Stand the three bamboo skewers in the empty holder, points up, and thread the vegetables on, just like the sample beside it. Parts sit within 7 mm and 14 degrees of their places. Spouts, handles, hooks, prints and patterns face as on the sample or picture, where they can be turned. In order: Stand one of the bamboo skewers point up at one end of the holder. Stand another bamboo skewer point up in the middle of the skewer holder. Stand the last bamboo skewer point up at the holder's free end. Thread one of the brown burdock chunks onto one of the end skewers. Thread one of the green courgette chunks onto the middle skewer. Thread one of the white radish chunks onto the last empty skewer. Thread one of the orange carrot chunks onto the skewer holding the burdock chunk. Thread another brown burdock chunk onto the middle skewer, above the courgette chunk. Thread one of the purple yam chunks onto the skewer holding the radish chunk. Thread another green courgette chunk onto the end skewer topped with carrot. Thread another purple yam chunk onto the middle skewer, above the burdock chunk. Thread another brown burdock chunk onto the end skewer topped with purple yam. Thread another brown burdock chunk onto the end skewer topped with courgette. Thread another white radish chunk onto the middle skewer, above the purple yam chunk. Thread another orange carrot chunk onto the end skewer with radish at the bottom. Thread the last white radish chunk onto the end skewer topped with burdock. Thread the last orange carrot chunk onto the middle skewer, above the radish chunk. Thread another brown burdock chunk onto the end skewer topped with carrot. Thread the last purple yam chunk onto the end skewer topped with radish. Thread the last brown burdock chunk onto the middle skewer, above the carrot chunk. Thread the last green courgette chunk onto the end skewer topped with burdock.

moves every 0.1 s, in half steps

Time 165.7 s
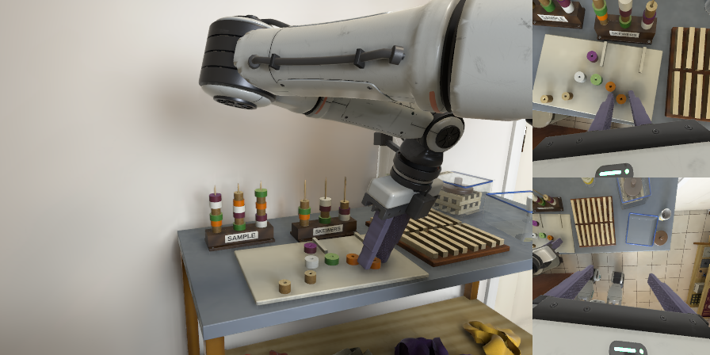C515 R631513414500600500599500514128e700457386 L548581407480594528583501555034e494497360

hold
L500500500500500500482
hold
hold
hold
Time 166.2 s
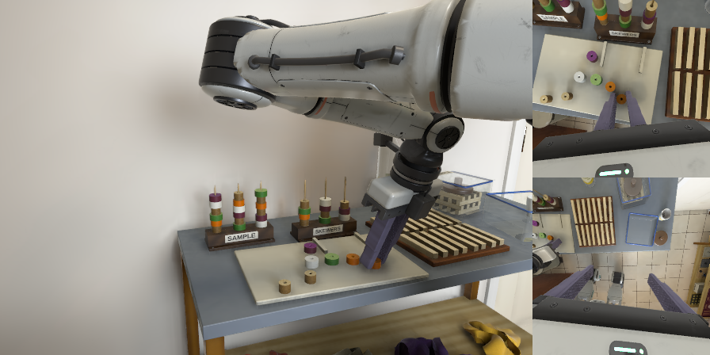C515 R631513414500600500599500514128e700457386 L548582407480594528583501555022e494497360

hold
hold
L500500500500500500492
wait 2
L500486500500500500490
L500474502
L498462514500504500500e500476498
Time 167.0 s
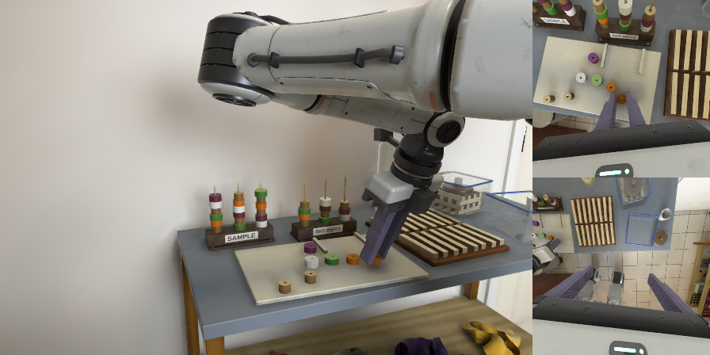C515 R631513414500600500599500514128e700457386 L548579407481594528583500555022e494496360

L496454530500506500500e502470500
L492444556500510500500
L490438576500514500500
L490436586502516500500
